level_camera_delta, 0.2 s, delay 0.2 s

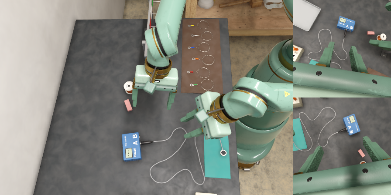R -52 666 280, -19 91 -37, -98 -18 6, 91. L 46 666 203, -61 79 -6, -16 -5 99, 36. Camera 931, -9 91 41, 99 10 0

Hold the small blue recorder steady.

R463501467495479514497 L479498503494505512497
